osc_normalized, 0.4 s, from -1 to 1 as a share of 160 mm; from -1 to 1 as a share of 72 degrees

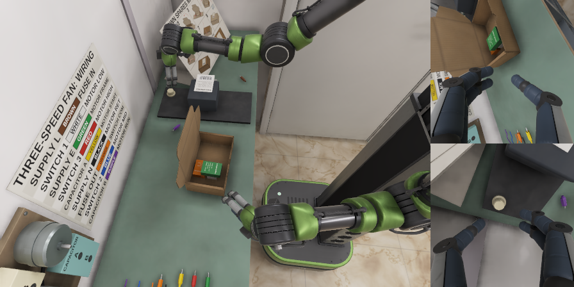R 734 -320 971, 16 9 -98, -42 91 1, 56, tips 0 -37 145, 12 36 147, -12 36 147. L 427 200 988, 55 -55 -63, -47 42 -78, 29, tips 0 24 145, 12 -23 146, -12 -23 147. Base. Camera 425 430 1706, 9 -52 -85, -99 -12 -4

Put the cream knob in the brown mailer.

[0.008, -0.003, -0.022, 0.000, 0.000, 0.000, 0.10, 0.000, 0.000, 0.000, 0.000, 0.000, 0.000, 0.000, 0.000, 0.000, -0.003, 0.000, 0.001, 0.000, 0.000, 0.000, 0.53, 0.000, 0.000, 0.000, 0.000, 0.000, 0.000, 0.000, 0.000, 0.000, 0.000, 0.000, 0.000]
